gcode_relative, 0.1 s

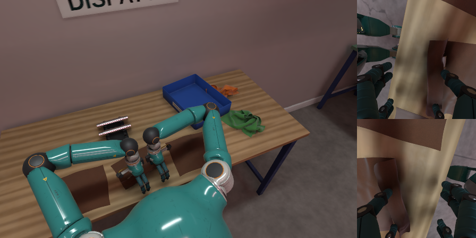R 328 -112 52, -10 -1 -100, -99 -9 10, 100, tips 0 -59 145, 12 59 146, -12 58 146. L 323 -11 53, -10 -1 -99, 99 9 -10, 100, tips 0 59 145, 12 -58 146, -12 -58 146. Base. Camera -181 104 977, 58 -37 -72, -53 -85 1

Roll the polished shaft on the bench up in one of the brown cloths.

T2 G91 G1 X0.0 Y0.0 Z0.0 A0.0 B0.0 C0.0 S99.5
